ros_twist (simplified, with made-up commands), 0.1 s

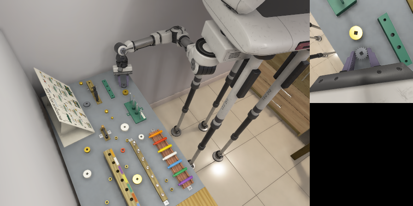R 593 -227 17, 3 37 -93, 100 -9 0, 35. Base. Camera 761 652 1056, -25 -54 -81, -95 29 10

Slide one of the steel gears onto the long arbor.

twist: {linear: {x: -0.001, y: 0.004, z: 0.048}, angular: {x: 0.00, y: 0.00, z: 0.00}}
gripper: {position: 0.025}
cmd_vel: {linear: {x: 0.000, y: 0.000}, angular: {z: 0.00}}
